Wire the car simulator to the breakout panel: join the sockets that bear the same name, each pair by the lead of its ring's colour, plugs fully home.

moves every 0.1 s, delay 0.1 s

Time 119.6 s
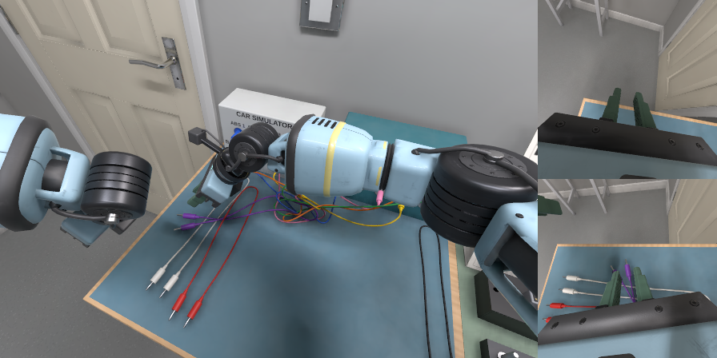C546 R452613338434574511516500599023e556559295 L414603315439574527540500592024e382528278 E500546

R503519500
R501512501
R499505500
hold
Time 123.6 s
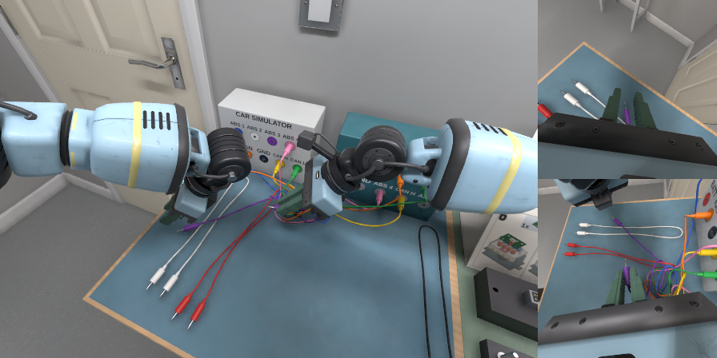C546 R500605326434574510515500599011e603554282 L444613327433574497496500600024e414540295 E500546

R506500499 L532516513501483500500e546521503
L521515507501487500500
L508509504501494499500
L500505501
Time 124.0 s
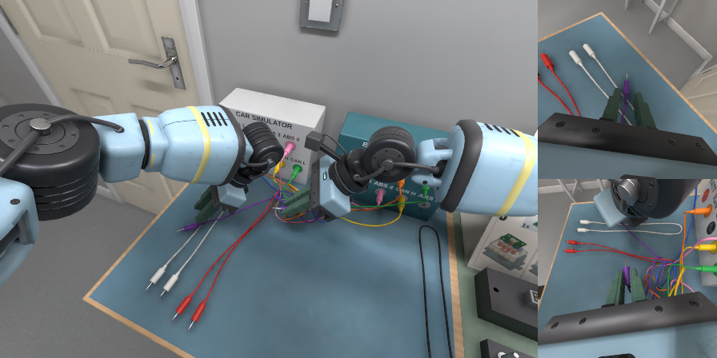C546 R503605325434574510514500599011e606554280 L456619332435574483475500597024e435548297 E500546

L499502500500500500500
hold
hold
hold
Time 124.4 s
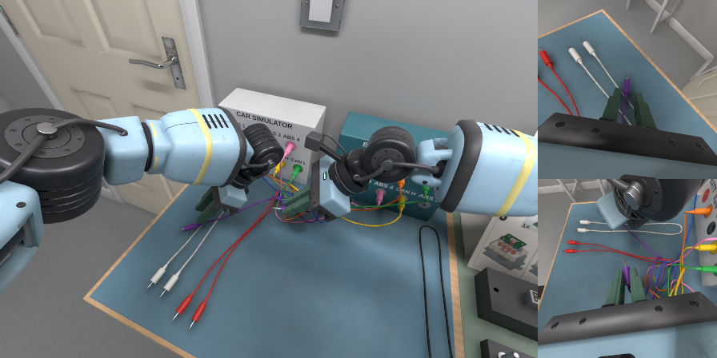C546 R503605325434574510515500599011e606554280 L456620332435574483474500597024e436549297 E500546

L496502499500499500500
L492505498500497500500
L488511497500496500500
L486516496500495500500
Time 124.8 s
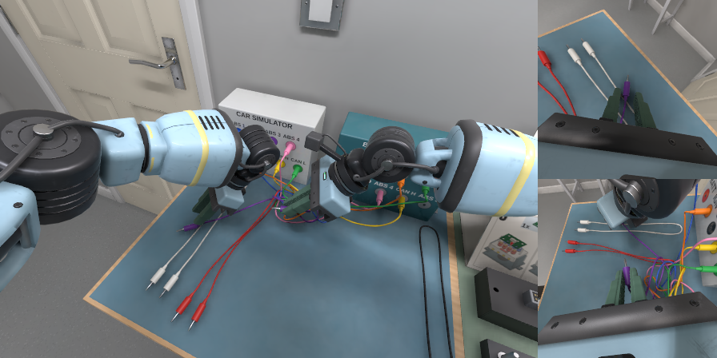C546 R503605325434574510515500599011e606554280 L453623331436574481471500596024e434550297 E500546

L488518496500495500500
L491516497
L495512498500499500500
L498508500
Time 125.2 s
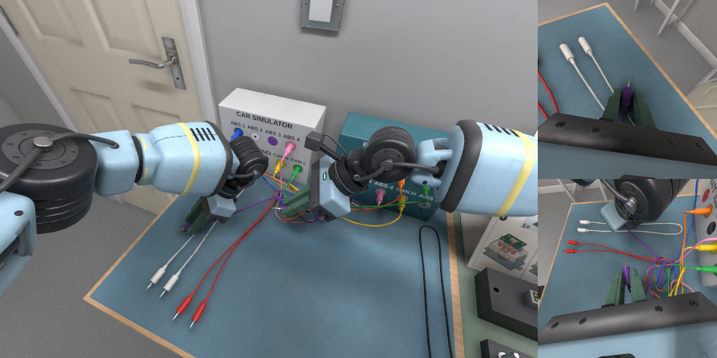C546 R503605325434574510515500599011e606554280 L449629330437574478467500594024e432553297 E500546

L499506500500500500476
L499506500
hold
hold
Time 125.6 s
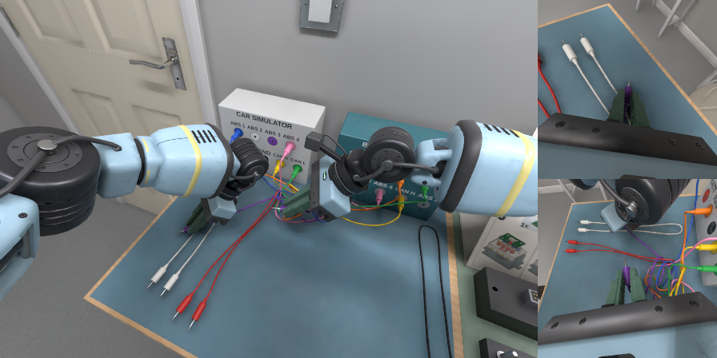C546 R503605325434574510515500599011e606554281 L449629329437574476466501594011e432554297 E500546

hold
hold
R500497501 L497501504
R502492502500502500500 L499494505502503500500
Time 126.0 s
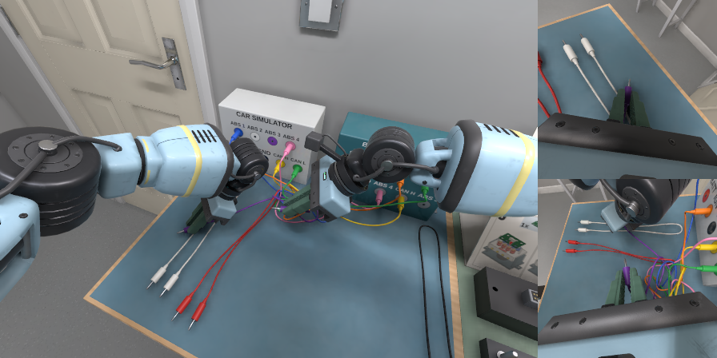C546 R503604325434574510514500599011e606554281 L449629329437574476466501594011e432554297 E500546

R513483505500509500500 L504481509502511500500
R527474506500517500500e521478485 L513468511501521500500
R544467503500523500500e531474474 L523458511500530500500
R557465500500528500500e539477462 L529454512500536500500
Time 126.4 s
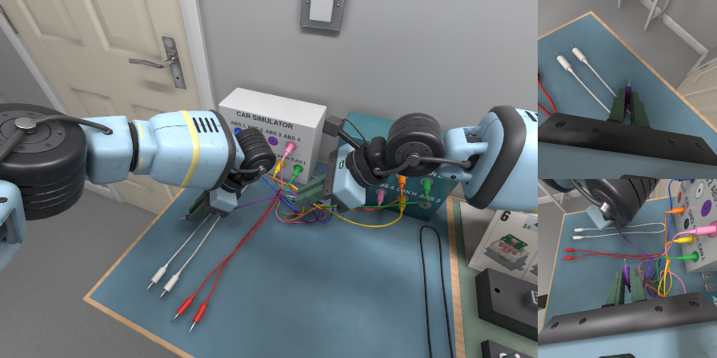C546 R511596327436574521532500595011e611548277 L453619332434574492488500599011e432547297 E500546

R565465496499530500500e541482453 L532453513500538500500
R567464494499530500500e538485449 L533453512500538500500
R568464492500530500500 L534455512500538500500
R568467491500530500500 L533459512500538500500
